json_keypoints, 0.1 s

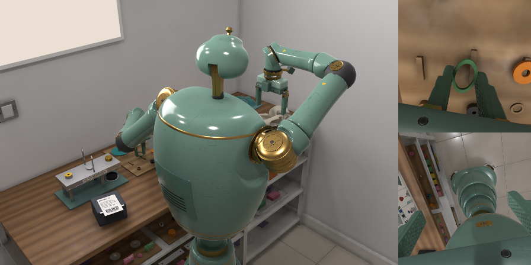R 348 26 445, 0 0 -100, 0 -100 0, 110. L 138 668 45, 0 0 -100, 99 -16 0, 30. Base. Camera -783 -835 1113, 58 66 -48, 74 -67 -3
{"right": {"points": [347.8, 26.3, 565.1, 347.6, 91.3, 445.1, 347.5, -38.7, 445.1]}, "left": {"points": [137.3, 667.8, 164.8, 162.3, 664.0, 44.9, 113.3, 672.1, 44.7]}, "base": [0.0, 0.0, 0.000]}

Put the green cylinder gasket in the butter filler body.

{"right": {"points": [347.1, 26.0, 565.3, 346.9, 91.1, 445.3, 346.9, -38.9, 445.3]}, "left": {"points": [103.2, 663.4, 197.3, 127.7, 660.1, 77.4, 79.5, 667.2, 77.3]}}
